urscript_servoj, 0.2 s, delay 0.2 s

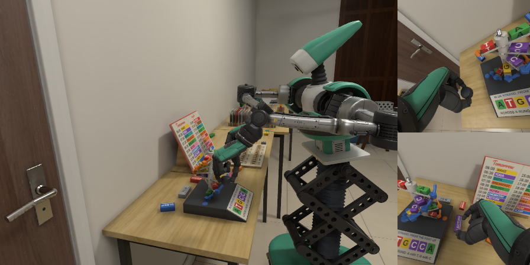R joints 103 13 -96 115 -133 89 -42, 444 117 156, 18 41 -89, 91 -41 -1, 17, tips 15 25 125, 15 70 125, 6 44 74, -10 40 66, -21 39 60. L joints 120 92 -108 114 74 -58 26, 498 409 167, 1 1 -100, -100 0 -1, 15, tips 15 -24 124, 15 -64 125, 7 -44 68, -10 -40 60, -21 -40 54. Torso joints 212. Base. Camera 532 1167 519, 6 -97 -25, -100 -5 -4
servoj([1.7945, 0.2263, -1.6811, 2.0113, -2.3246, 1.5536, -0.7297]) # right
rq_move(210) # right
set_thumb([0.015, 0.025, 0.125]) # right
set_index([0.015, 0.070, 0.125]) # right
set_middle([0.006, 0.044, 0.074]) # right
set_ring([-0.010, 0.040, 0.066]) # right
set_little([-0.021, 0.039, 0.060]) # right
servoj([2.0998, 1.6118, -1.8853, 1.9860, 1.2950, -1.0209, 0.4499]) # left
rq_move(215) # left
set_thumb([0.015, -0.024, 0.124]) # left
set_index([0.015, -0.064, 0.125]) # left
set_middle([0.007, -0.044, 0.068]) # left
set_ring([-0.010, -0.040, 0.060]) # left
set_little([-0.021, -0.040, 0.054]) # left
set_torso([0.212])
set_base([0.000, 0.000, 0.0000])

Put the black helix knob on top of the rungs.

servoj([1.7935, 0.2295, -1.6822, 2.0112, -2.3257, 1.5503, -0.7310]) # right
rq_move(211) # right
set_index([0.015, 0.068, 0.125]) # right
set_middle([0.006, 0.043, 0.074]) # right
servoj([2.1825, 1.3076, -1.7635, 2.0050, 1.1966, -1.4363, 1.0954]) # left
rq_move(254) # left
set_thumb([0.016, -0.037, 0.121]) # left
set_index([0.016, -0.054, 0.122]) # left
set_middle([0.007, -0.044, 0.064]) # left
set_ring([-0.010, -0.041, 0.057]) # left
set_little([-0.021, -0.041, 0.052]) # left
set_base([0.000, 0.000, 0.0002])
